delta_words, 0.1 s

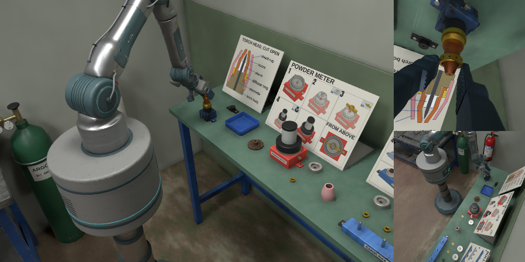R -61 878 1497, 29 76 59, -82 -12 56, 32. Camera 1006, -6 59 81, 99 11 0

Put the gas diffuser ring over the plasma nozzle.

R down 13 away 1 tipaway 0 close 32
